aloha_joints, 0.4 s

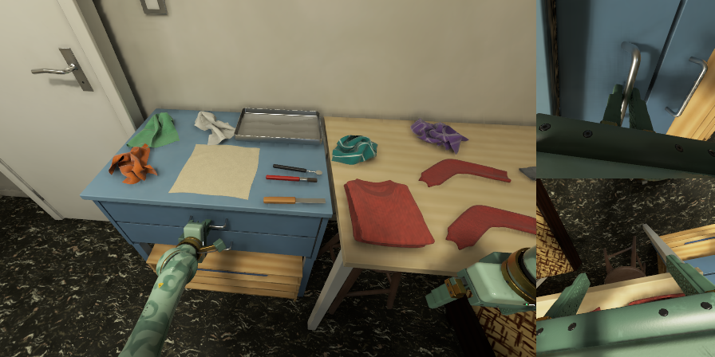R joints 9 49 2 141 164 164 145, 329 -329 881, 7 0 -100, 0 100 0, 110. L joints 9 -1 1 82 12 -23 89, 573 239 678, 88 -2 -47, -47 0 -88, 11. Torso joints 279. Base. Head 5 45. Camera 171 7 1316, 70 6 -71, 9 -100 0
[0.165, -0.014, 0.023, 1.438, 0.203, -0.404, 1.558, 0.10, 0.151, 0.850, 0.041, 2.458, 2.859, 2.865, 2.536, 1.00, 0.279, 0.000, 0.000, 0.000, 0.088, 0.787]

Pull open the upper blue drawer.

[0.139, -0.007, 0.015, 1.472, 0.193, -0.413, 1.580, 0.00, 0.149, 0.852, 0.045, 2.462, 2.860, 2.867, 2.536, 1.00, 0.278, 0.000, 0.000, 0.000, 0.087, 0.787]
